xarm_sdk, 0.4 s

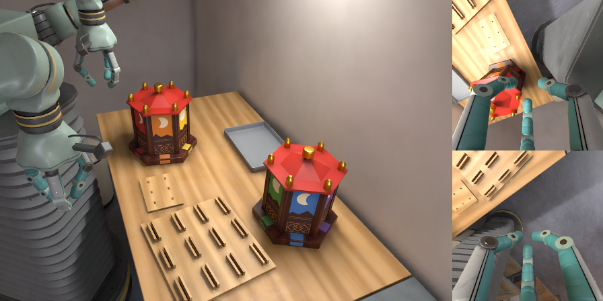R 480 -298 280, 0 0 -100, -40 -92 0, 17, tips 0 -17 146, 14 8 147, -14 9 146. L 316 92 300, -1 0 -100, -74 -68 1, 40, tips 0 28 146, 24 -14 147, -24 -14 146. Base. Camera 849 -642 713, -20 78 -60, 96 28 4
right.set_servo_cartesian([480.1, -297.7, 279.9, 179.9, 0.1, -23.3])
right.set_gripper_position(102)
right.move_thumb(0.0, -16.6, 146.4)
right.move_index(14.2, 8.3, 146.6)
right.move_middle(-14.0, 8.6, 146.3)
left.set_servo_cartesian([316.4, 92.3, 299.9, 179.6, 0.5, -47.5])
left.set_gripper_position(238)
left.move_thumb(0.0, 28.3, 146.4)
left.move_index(24.1, -13.7, 146.7)
left.move_middle(-24.0, -13.8, 146.3)
base.move(0.0, 0.0, 0.0)

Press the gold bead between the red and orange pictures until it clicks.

finish()
